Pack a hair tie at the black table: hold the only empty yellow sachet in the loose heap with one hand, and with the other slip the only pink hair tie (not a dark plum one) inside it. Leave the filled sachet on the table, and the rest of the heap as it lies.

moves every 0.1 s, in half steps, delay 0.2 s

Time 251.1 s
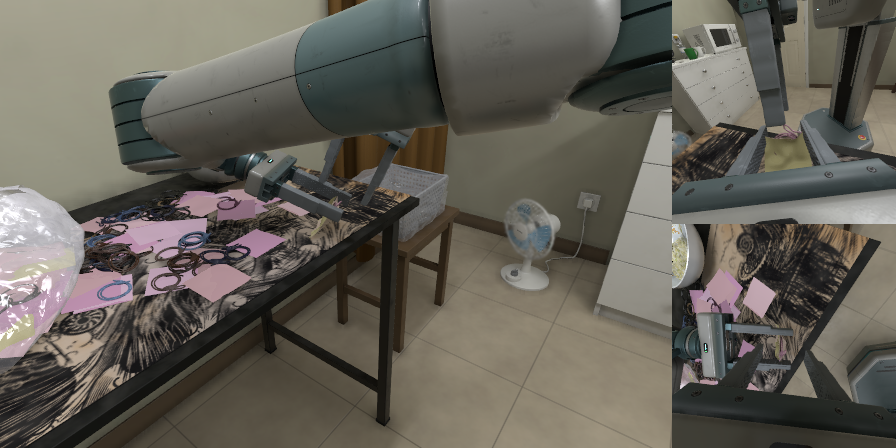C527 R504575426463593509588538470089e614504424 L504582426590538478476500403060e456526362

R517502489 L486494502
L487496503
L487498503
L490500501
hold
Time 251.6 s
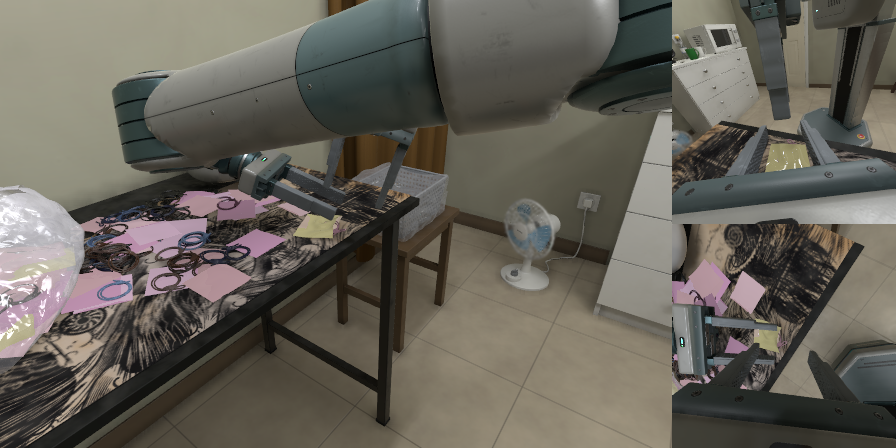C527 R507575424471596507592529473090e612503422 L501582427590538478476500403060e456526363

L499498498
hold
hold
hold
R502500499501500504496 L494500500500500503497
R503502500503500510485 L486504502501500507488
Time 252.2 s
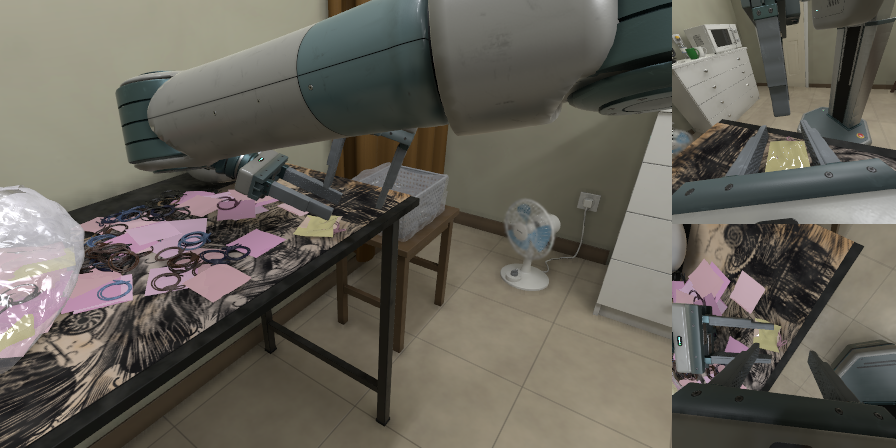C527 R507575424472596507592529473090e612502422 L499582427590538478476500403060e457526364

R504508499507498520500e539512522 L473508505505500515500
R506512500509498529488e560520530 L461512510505500522489
R506514500511496538500e568532534 L448516513506500526500
R504514499511496543487e575546533 L442520515508500530490
R506514498512496545500 L442522515508500530500
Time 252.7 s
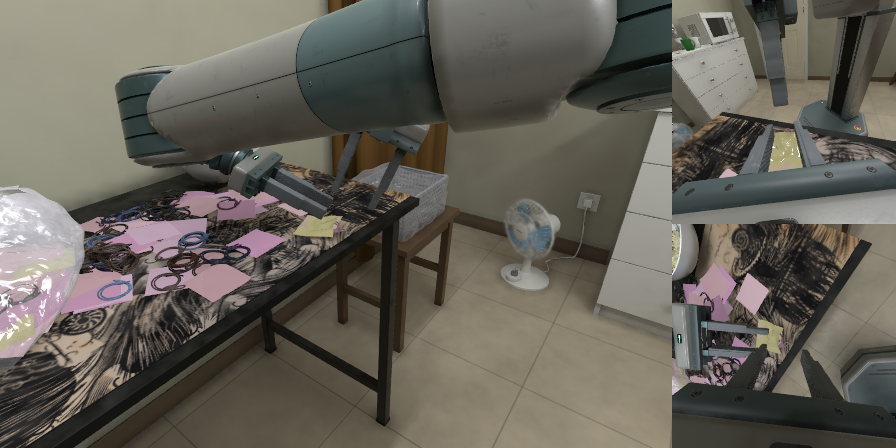C527 R508577424461591511588541475063e617504425 L494584428587545479476500403037e457525364

R505514496513496546491 L445522513508500530497
R505516496513496546500 L458522509505500525500
R505516496513496546494 L471522506504500517500
R502518496512496548500 L487522503503500510500
R500518497512498548496e570634480 L499520498
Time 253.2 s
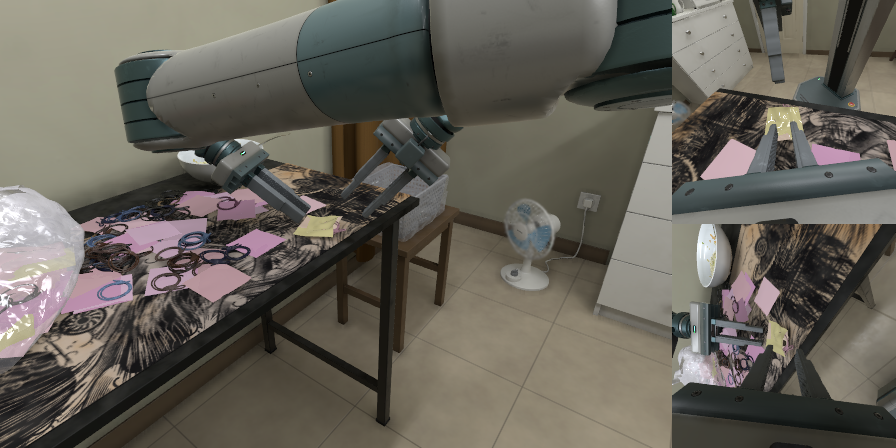C527 R508581425434574517571568482035e633516431 L483589431576562481476500403024e457521366

R499520498512498548500 L505516496
R497520500512500548496 L506510495
R497520500512500545500
R500518500512500542500
R502514499510500533500
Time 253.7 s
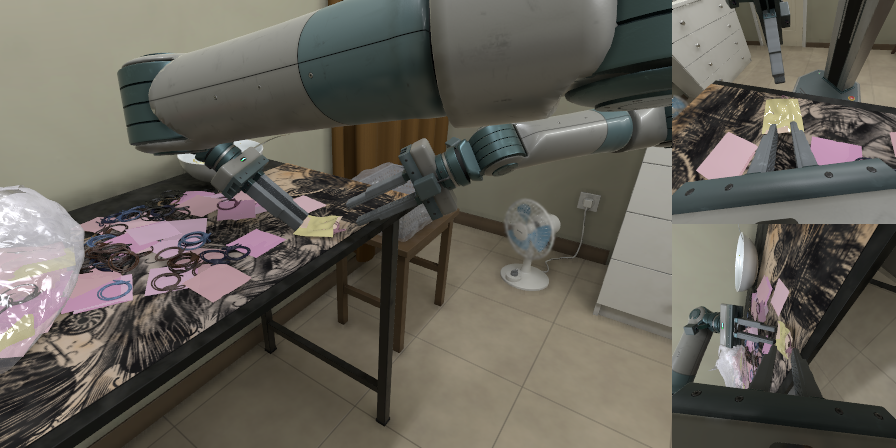C527 R507585425414547520546588488027e647542427 L483593432574564482476500403024e457522366

R503512500508502525500
R502506499506502516500
hold
R503500500501500504500
R503498500
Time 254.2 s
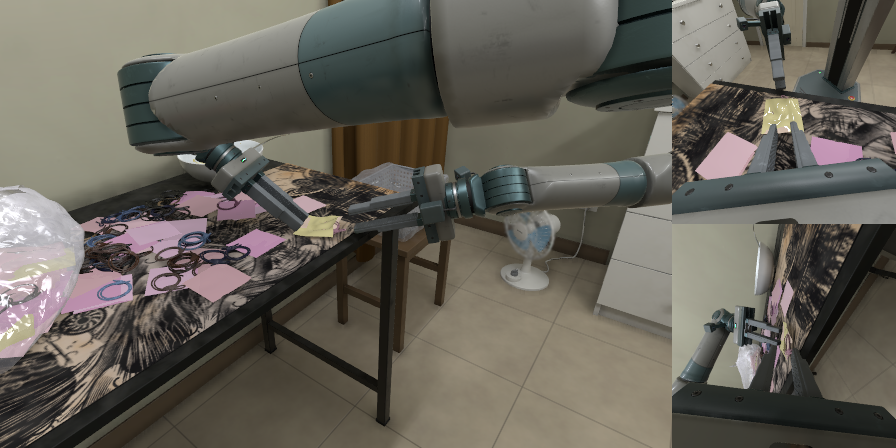C527 R507588425407529523528596494027e655565415 L483593431574564482476500403024e457522366

hold
hold
R497498500
R493498501500500503500e490498501
R486498502501500504500
R481498503502500506500
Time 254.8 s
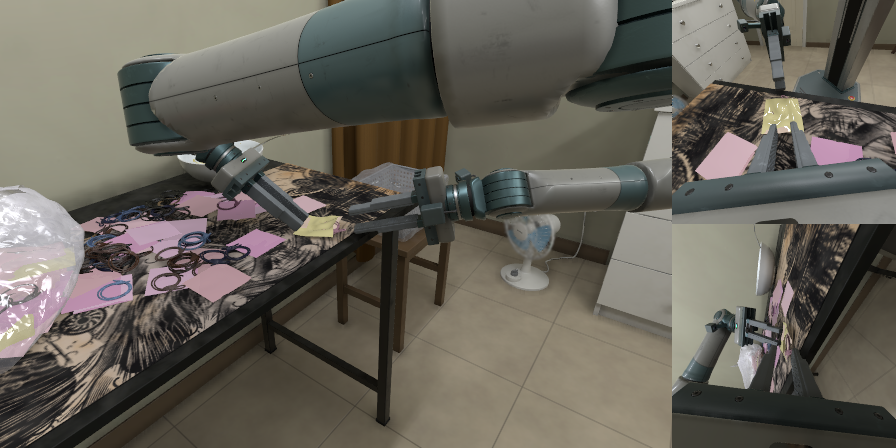C527 R507588425407528523527596494027e655566414 L483593431574564482476500403024e457522366

R480498504
R480498504
R483496501
R484496503
R486496502
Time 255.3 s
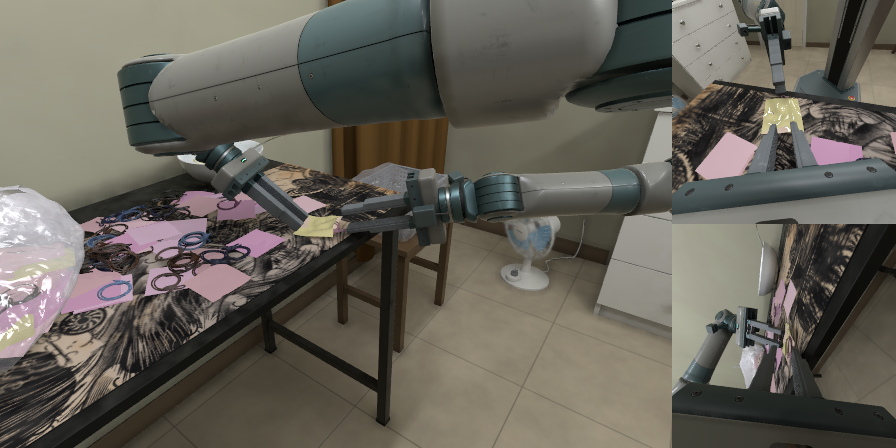C527 R503588426406525523524597494027e652567413 L483593431574564482476500403024e457522366

R484496500
R487496500
R490496501
hold
hold
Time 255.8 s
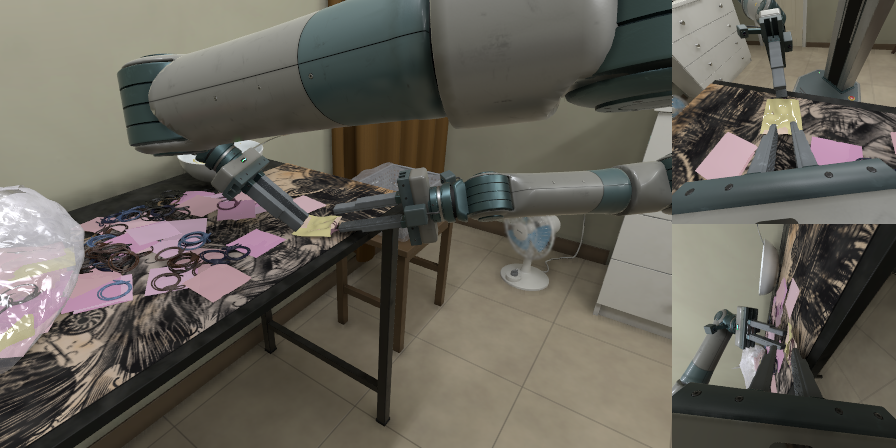C527 R500588426406525523524597494027e648567412 L483593431574564482476500403024e457522366

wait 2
R499496498
hold
R494496500
R492496499
R490496501
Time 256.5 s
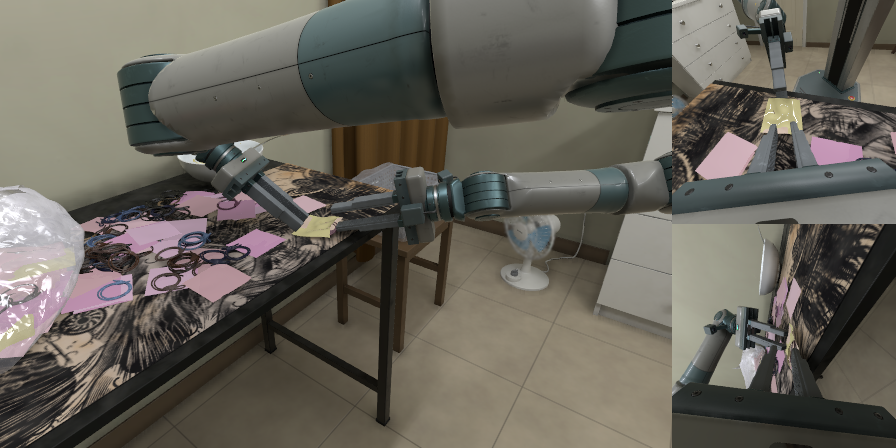C527 R499588427406525523524597494027e647567412 L483593431574564482476500403024e457522366

R490496501
R490498501
R490498501
R491500502
R493500501
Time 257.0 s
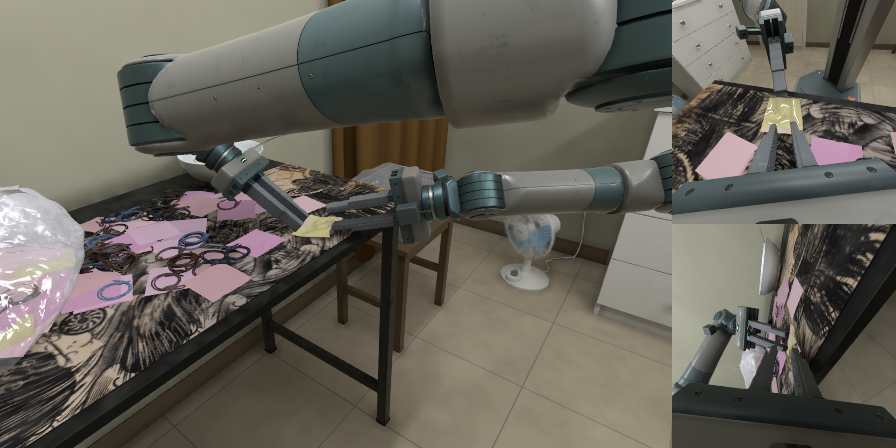C527 R496588427406525523524597494027e645566412 L483593431574564482476500403024e457522366

hold
R499498498
hold
hold
R499498498
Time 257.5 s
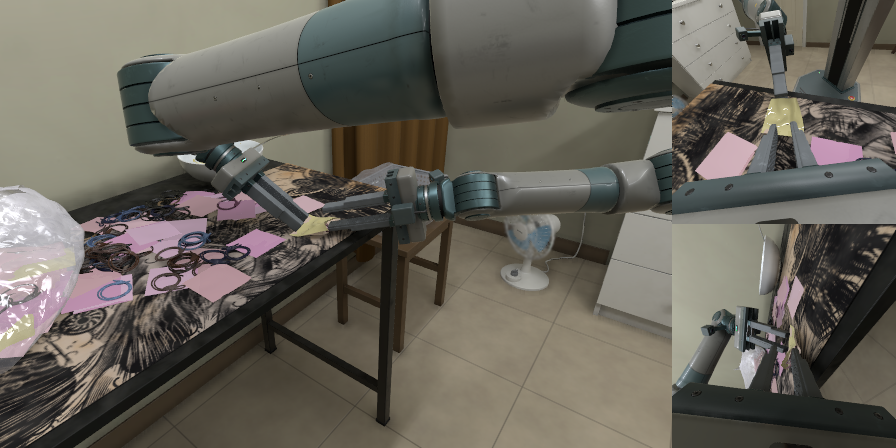C527 R495588427406525523524597494027e644566412 L483593431574564482476500403024e457522366

R497498500
R494498500
R492498499
R492498499
R493498498
R497498500
hold
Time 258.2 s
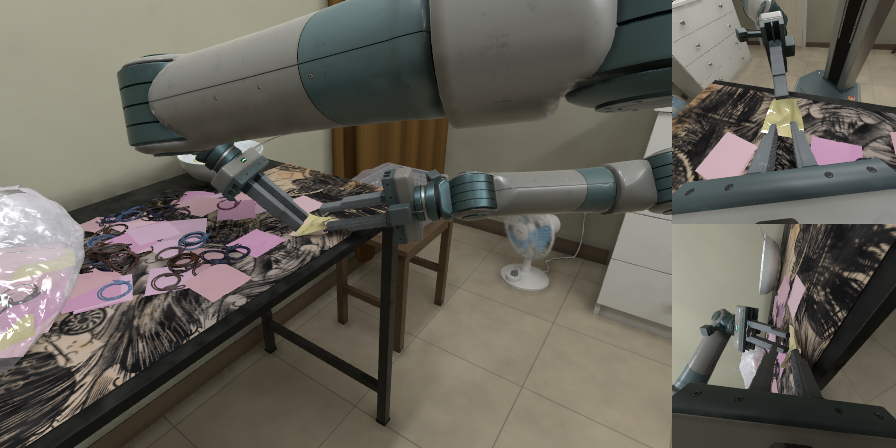C527 R493588427406525523524597494027e642566411 L483593431574564482476500403024e457522366

hold
R503496497
R506496498
R510494497
R515494495
R518494493e512498505
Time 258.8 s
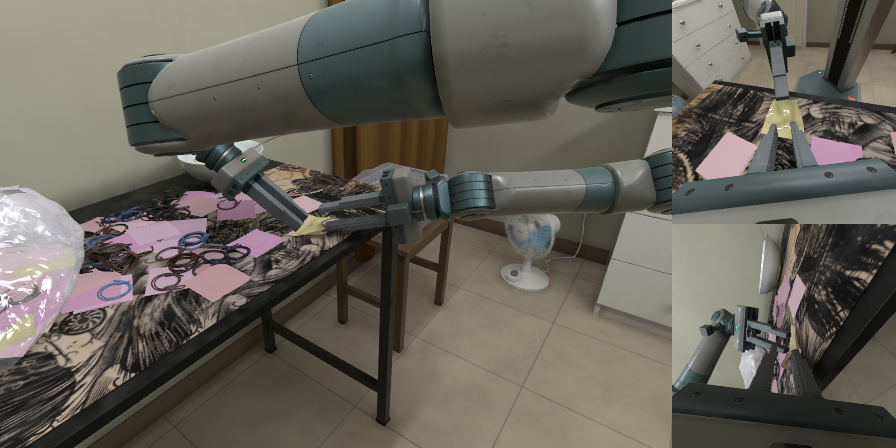C527 R493588427406525523524597494027e642566411 L483593432574564482476500403024e457522366

R520494493e515498505
R522494492e518500506
R528494492e522502505
R534496494e528504505
R539498496500500500504e536504506
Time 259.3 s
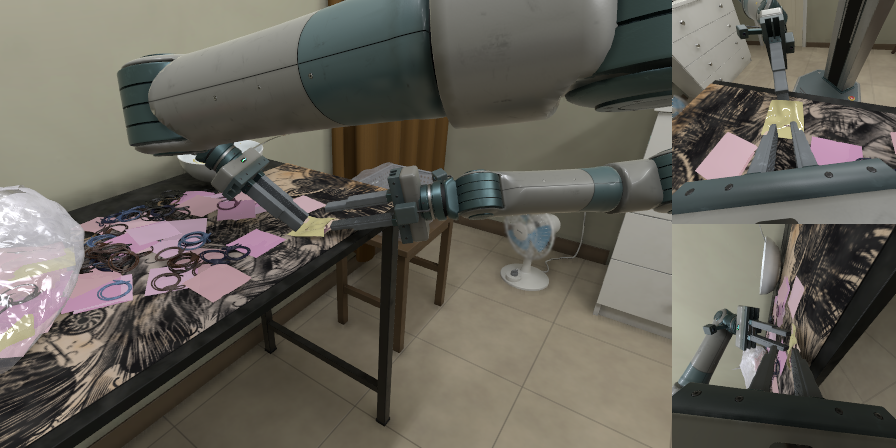C527 R497587427406525523524597495027e645566412 L483593431574564482476500403024e457522366

R546500498e542504506
R550500500e545504506
R545500501e541502505
R537500500e532502504
R523498499e518500503
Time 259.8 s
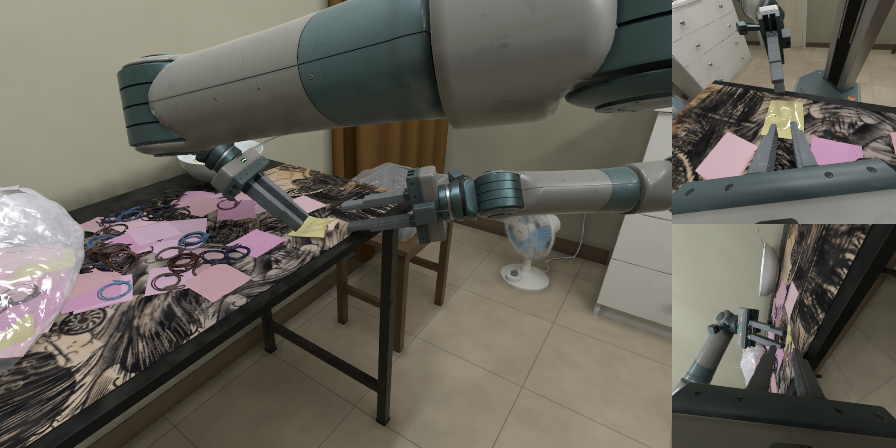C527 R505587426406525523524597494031e652567413 L483593431574564482476500403024e457522366

Re508500501
hold
hold
hold
R494498500501508502500 L503500500
R486498499501516502500
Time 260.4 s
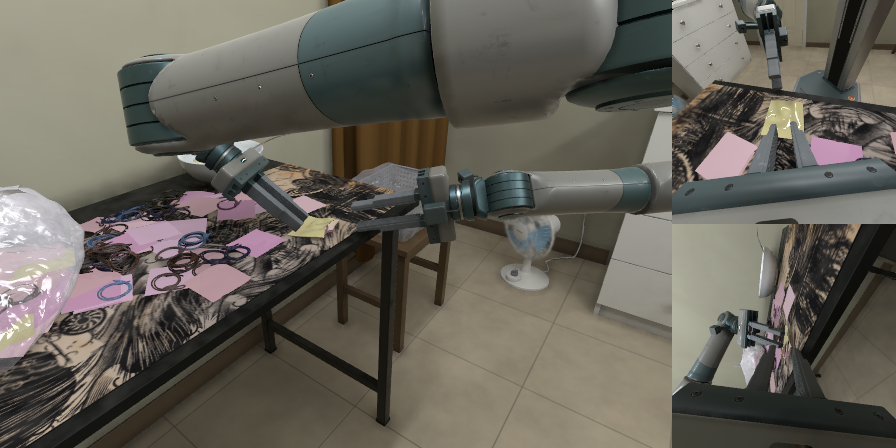C527 R508587427406525523524597494031e657567413 L483593431574564482476500403024e457522366

R473498499501528502500e449552444 L503500497
R464498501500538500500 L503500497
R462498501498542501500
R464496501498540501500
R473496502495530504500
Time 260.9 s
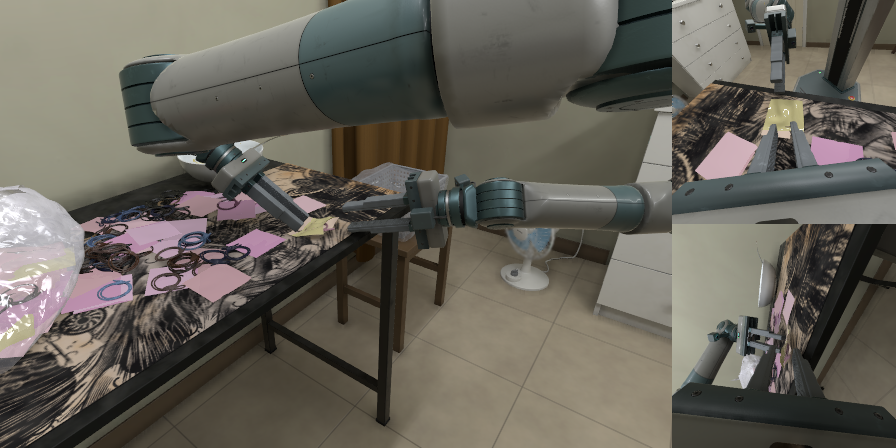C527 R504588427410524537523597491031e651574406 L483593432575564482476500403024e457522366

R479496503493520504500
R483496499490512506500
R485494497487508509500
R485492495485506510500
R485492495483506511500e477504483
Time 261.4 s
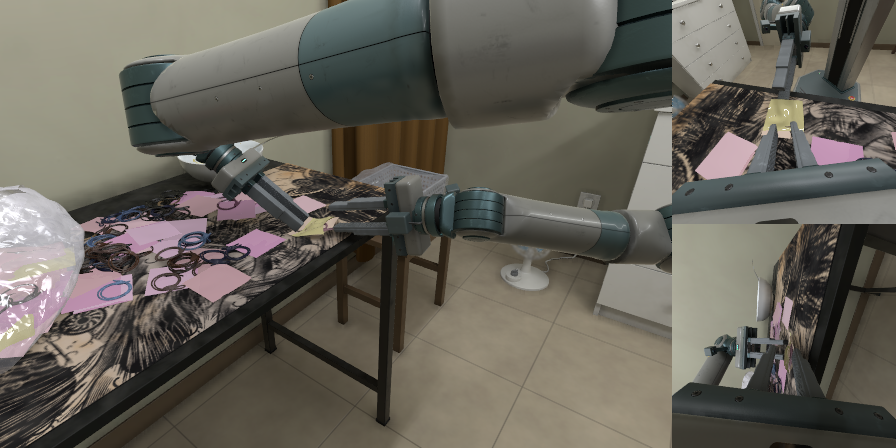C527 R498587427417525550518597483031e639582393 L483593432575564482476500403024e457522366

R485496495485504510500e479502484
R485496495488504508500e480502486
R488496495490502506500e481502487
R490496495493502504500e485502489
R495496497495502504500e489500493
